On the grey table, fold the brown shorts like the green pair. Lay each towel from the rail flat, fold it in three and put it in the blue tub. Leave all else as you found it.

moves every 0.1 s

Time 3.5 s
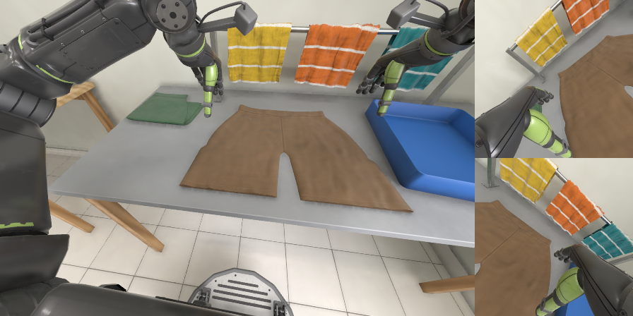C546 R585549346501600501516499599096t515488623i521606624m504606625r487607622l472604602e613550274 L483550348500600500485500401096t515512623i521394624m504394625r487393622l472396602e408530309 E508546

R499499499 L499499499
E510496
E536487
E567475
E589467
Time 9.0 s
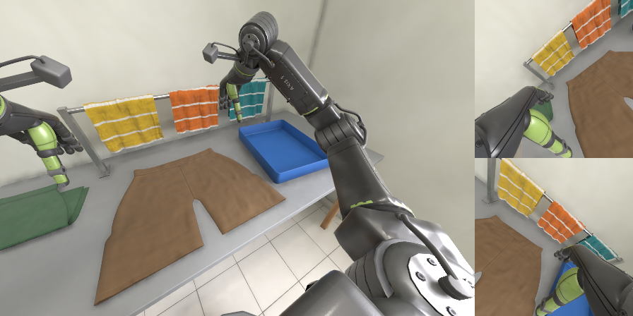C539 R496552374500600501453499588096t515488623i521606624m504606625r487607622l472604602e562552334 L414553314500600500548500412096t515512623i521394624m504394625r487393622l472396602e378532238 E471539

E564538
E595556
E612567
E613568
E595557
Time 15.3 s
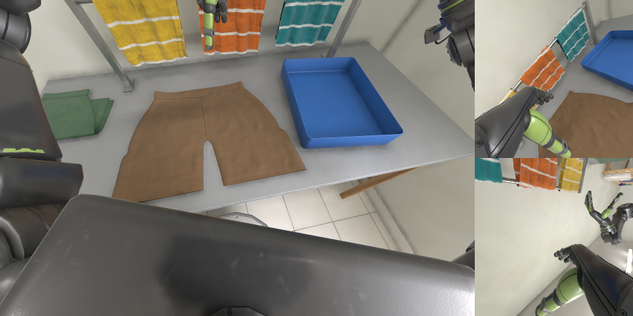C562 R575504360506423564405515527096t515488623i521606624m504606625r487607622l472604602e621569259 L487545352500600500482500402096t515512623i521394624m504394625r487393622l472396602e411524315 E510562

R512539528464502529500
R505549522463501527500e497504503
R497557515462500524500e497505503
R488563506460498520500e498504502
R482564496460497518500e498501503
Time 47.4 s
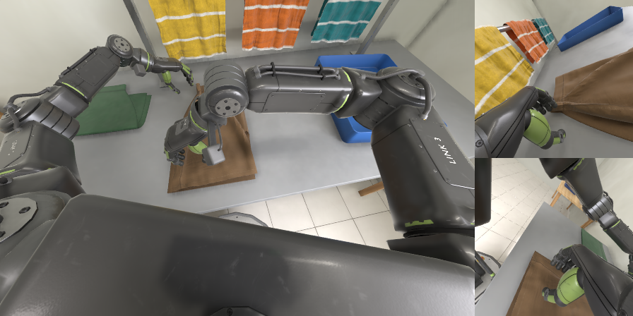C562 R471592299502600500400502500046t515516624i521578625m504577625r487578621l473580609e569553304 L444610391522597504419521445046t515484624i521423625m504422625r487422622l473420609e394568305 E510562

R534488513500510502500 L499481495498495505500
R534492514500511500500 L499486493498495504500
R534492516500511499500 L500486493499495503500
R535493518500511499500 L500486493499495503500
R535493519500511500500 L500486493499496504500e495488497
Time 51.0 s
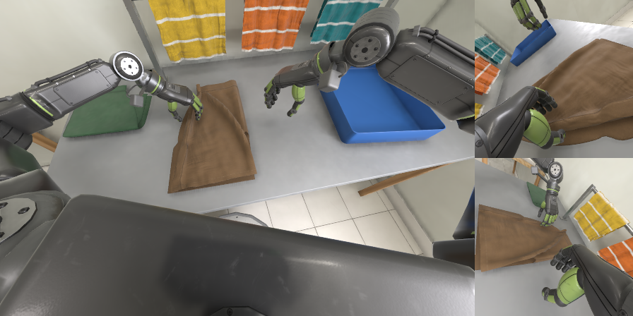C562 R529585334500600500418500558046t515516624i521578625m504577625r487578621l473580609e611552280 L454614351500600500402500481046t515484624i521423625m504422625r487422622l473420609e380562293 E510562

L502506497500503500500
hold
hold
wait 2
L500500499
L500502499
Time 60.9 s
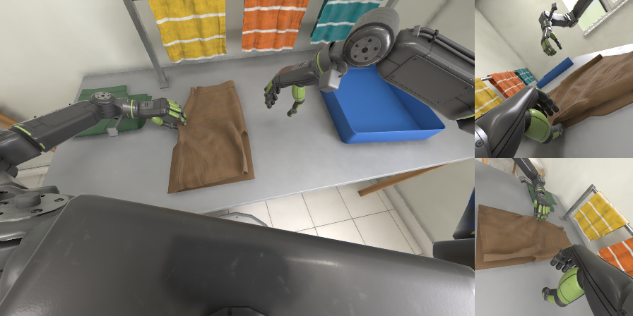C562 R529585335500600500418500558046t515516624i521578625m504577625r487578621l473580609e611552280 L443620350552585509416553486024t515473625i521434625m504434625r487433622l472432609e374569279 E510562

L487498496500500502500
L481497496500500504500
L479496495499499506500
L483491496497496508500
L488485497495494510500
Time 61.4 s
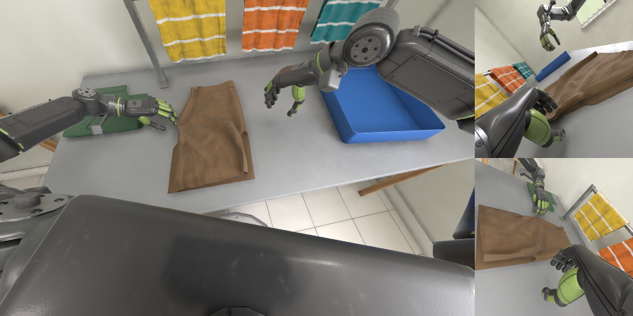C562 R530585335500600500418500558046t515516624i521578625m504577625r487578621l473580609e611552280 L433618348542590508412543481041t515481624i521425625m504425625r487425622l472422609e371563276 E510562

L491479497495493512500
L494474497495492512500
L497473498495491511500
L500474499495490510500
L502475498496489509500
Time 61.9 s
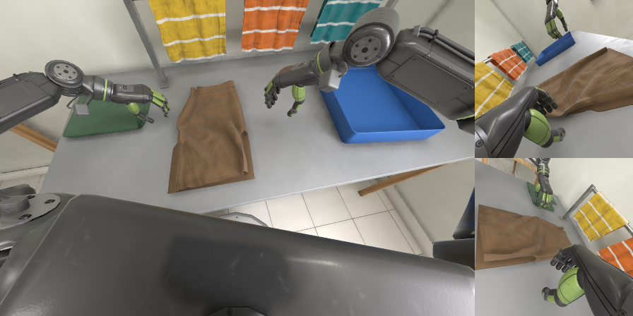C562 R530585335500600500418500558046t515516624i521578625m504577625r487578621l473580609e611552280 L430605347521598504410521463041t515481624i521425625m504425625r487425622l472422609e368554271 E510562

L503476497497488509500
L504477495497487509500
L504477494497487508500
L505478494497488507500
L505481494497490506500
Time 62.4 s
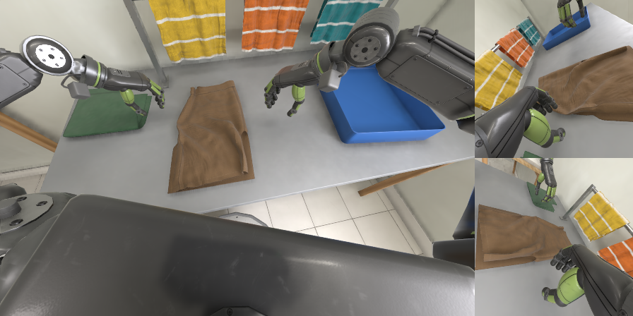C562 R529585335500600500418500558046t515516624i521578625m504577625r487578621l473580609e611552280 L431593345505600502419505442041t515481624i521425625m504425625r487425622l472422609e367550268 E510562

L504485495498492505500
L504489495498494504500
L503493497499497502500
hold
hold
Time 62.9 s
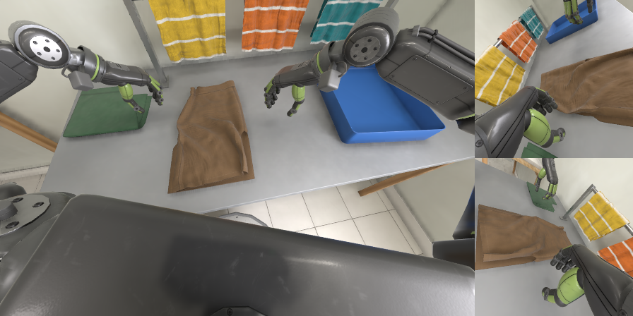C562 R529585335500600500418500558046t515516624i521578625m504577625r487578621l473580609e611552280 L431590343500600500423500436041t515481624i521425625m504425625r487425622l472422609e368550269 E510562

R497500494500498500500
R492502489500496500500
R487505485500494501500
R483507482500493501500
R481510480500491500500
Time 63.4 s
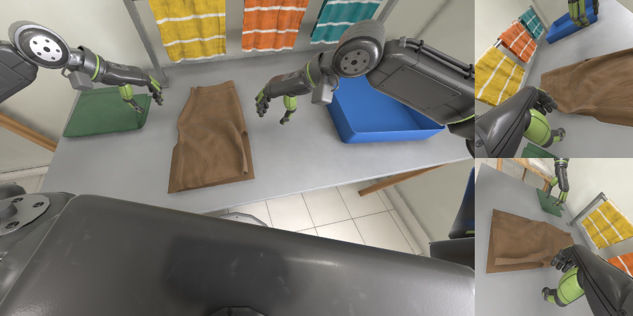C562 R522588328500600500413500549046t515516624i521578625m504577625r487578621l473580609e610553281 L431590343500600500423500436041t515481624i521425625m504425625r487425622l472422609e368550269 E510562

R480512479500490500500
R480514479500490500500
R481515480500490500500
R483516481500490501500
R484518483500490501500
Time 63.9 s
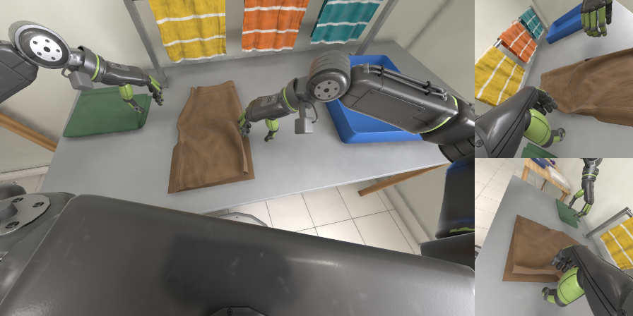C562 R512597318500600500405500531046t515516624i521578625m504577625r487578621l473580609e605558285 L432590343500600500423500436041t515481624i521425625m504425625r487425622l472422609e368550269 E510562

R485519485500490500500
R485519486500490500500
R486520487500489501500
R488521488500489501500
R490522490500489500500
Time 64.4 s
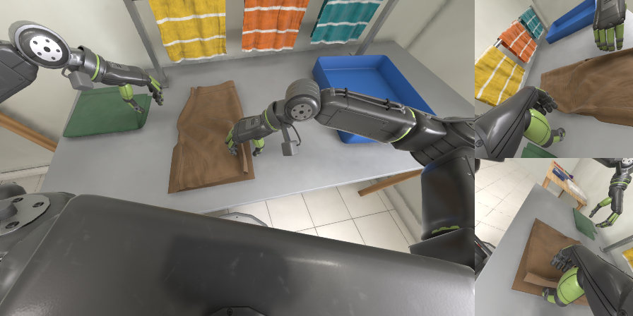C562 R504609311500600500401500511046t515516624i521578625m504577625r487578621l473580609e600566288 L432590343500600500423500436041t515481624i521425625m504425625r487425622l472422609e368550269 E510562

R492521492500490500500e491510504
R494517495501493501500e495507502
R496512496501495501500
R499506497500497500500
hold
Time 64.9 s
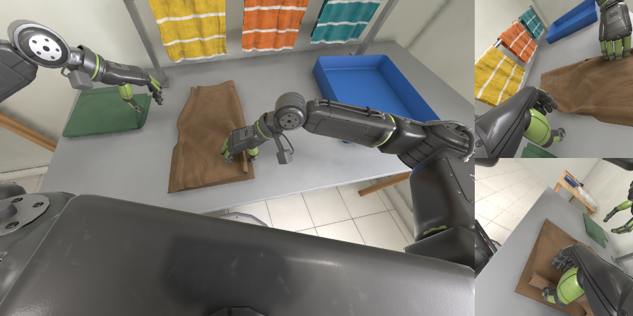C562 R501616309500600500400500501046t515516624i521578625m504577625r487578621l473580609e597570289 L432590343500600500423500436041t515481624i521425625m504425625r487425622l472422609e368550269 E510562

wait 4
R501499500
hold
hold
hold
R501500499
R501502499
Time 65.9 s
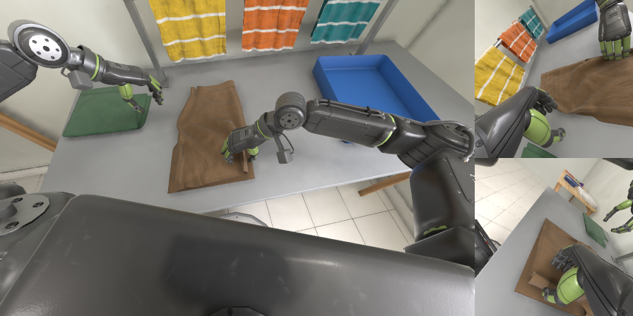C562 R501616310500600500400500501046t515516624i521578625m504577625r487578621l473580609e597570289 L432590343500600500423500436041t515481624i521425625m504425625r487425622l472422609e368550269 E510562

R501503499
R501504499
R501505499
R500505499
R500505499
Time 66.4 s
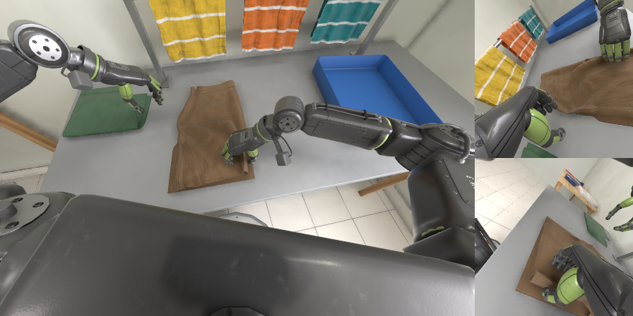C562 R501619310500600500400500501046t515516624i521578625m504577625r487578621l473580609e596571289 L432590343500600500423500436041t515481624i521425625m504425625r487425622l472422609e368550269 E510562

R500505498
R501504499
R501503499
R501503499
hold
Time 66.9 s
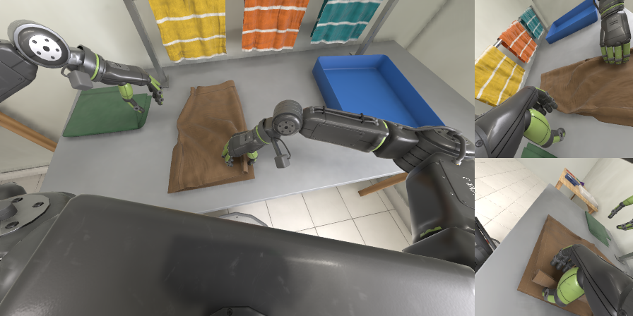C562 R501621310500600500400500501046t515516624i521578625m504577625r487578621l473580609e596573288 L432590343500600500423500436041t515481624i521425625m504425625r487425622l472422609e368550269 E510562

hold
hold
R504499500
R509499501
R514499501
R517500501
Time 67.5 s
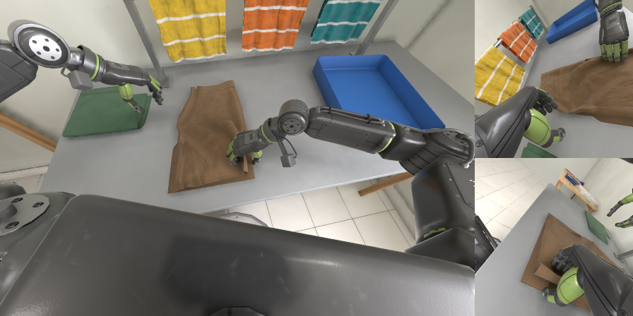C562 R505621310500600500400500501046t515516624i521578625m504577625r487578621l473580609e599572287 L432590343500600500423500436041t515481624i521425625m504425625r487425622l472422609e368550269 E510562

R519500502
R521499503
R521499503
R520499503
R520499503
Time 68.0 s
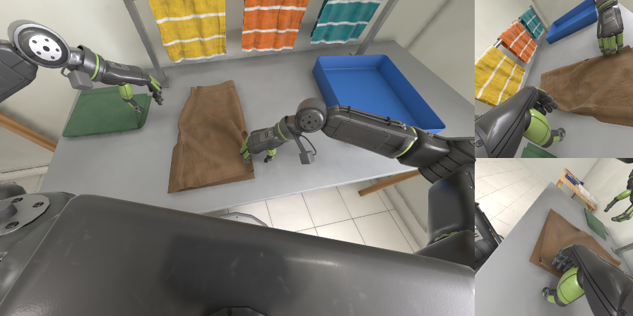C562 R516622312500600500400500501047t515516624i521578625m504578625r487578621l473580609e606572281 L432590343500600500423500436041t515481624i521425625m504425625r487425622l472422609e368550269 E510562

R519499503
R518498503
R517496503
R516493504
R513490505
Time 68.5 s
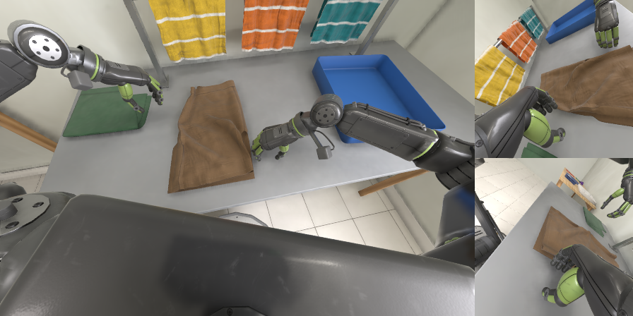C562 R525620314500600500400500501047t515516624i521578625m504578625r487578621l473580609e611570276 L431590344500600500423500436041t515481624i521425625m504425625r487425622l472422609e368550269 E510562

R510490504
R507492502e503493499
R504495500
hold
hold
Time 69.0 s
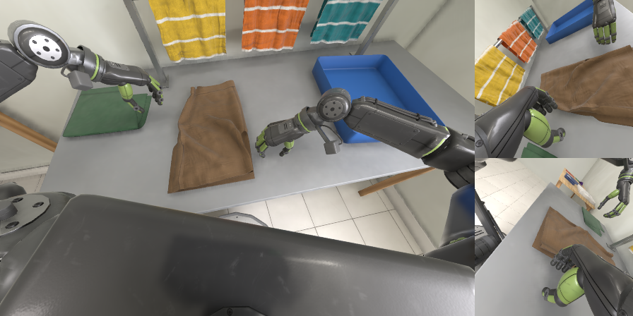C562 R528617316500600500400500501047t515516624i521578625m504578625r487578621l473580609e612568275 L431590344500600500423500436041t515481624i521425625m504425625r487425622l472422609e368550269 E510562

R502494503500503500500
R503488506500506500500
R505483510500508500500
R506479513500511500500
R507477516500514500500
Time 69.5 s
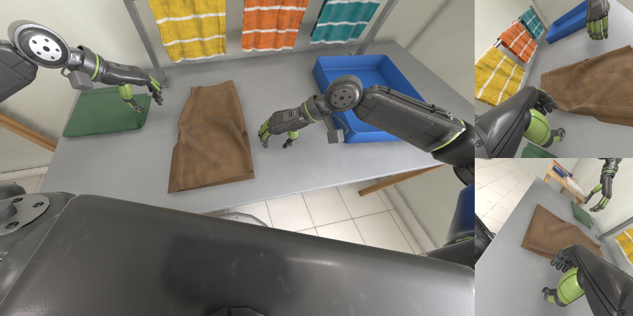C562 R530609321500600500401500516047t515516624i521578625m504578625r487578621l473580609e613564275 L431590343500600500423500436041t515481624i521425625m504425625r487425622l472422609e368550269 E510562

R507478518500515500500
R506480519500515500500
R505483519500515500500
R505484519501515500500
R505485519501515500500
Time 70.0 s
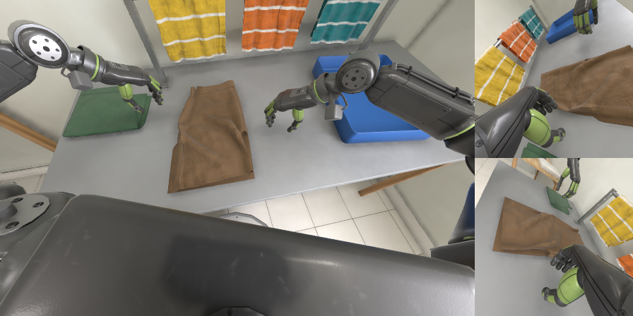C562 R533599332499600500410500544047t515516624i521578625m504578625r487578621l473580609e613559276 L431590343500600500423500436041t515481624i521425625m504425625r487425622l472422609e368550269 E510562

R504486519500515500500e498487505
R504487519500515500500e496489506
R503488519500515500500e496492506
R503490519500515500500
R502493517500514499500
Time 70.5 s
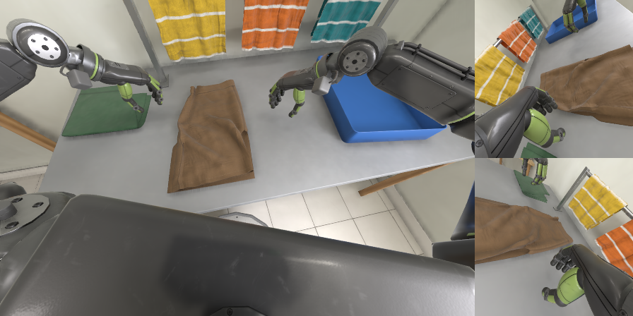C562 R535592343499600499426500568047t515516624i521578625m504578625r487578621l473580609e611553279 L431589343500600500423500436041t515481624i521425625m504425625r487425622l472422609e368550269 E510562

R501493516501512499500
R502497512501510500500
R502498508500507500500
R501499503500503500500
hold
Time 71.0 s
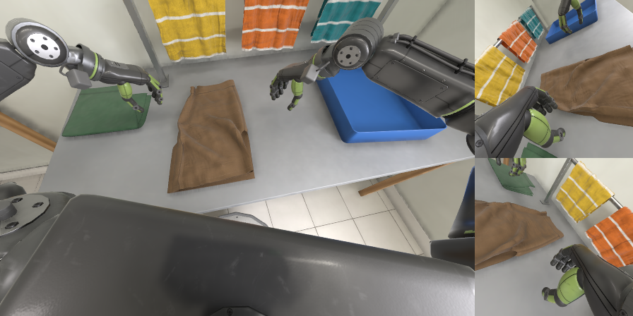C562 R535591348499600500436500577047t515516624i521578625m504578625r487578621l473580609e609552282 L432589343500600500423500436041t515481624i521425625m504425625r487425622l472422609e368550269 E510562

hold
R501499499
B500500501
B503499509
B507496525
B512494542
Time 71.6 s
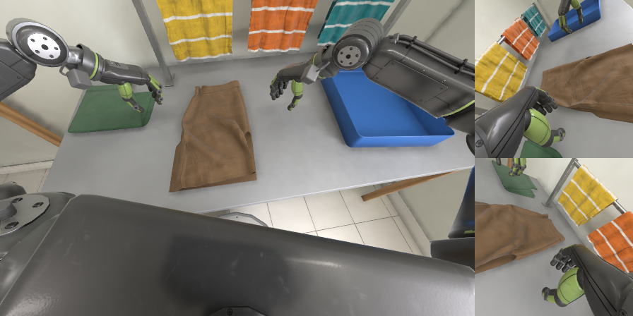C562 R535591349500600500436500577047t515516624i521578625m504578625r487578621l473580609e610552280 L432589344500600500423500436041t515481624i521425625m504425625r487425622l472422609e368550272 E510562

B515492554
B518491562
B519490565
R500499499 B518491563
B516492556
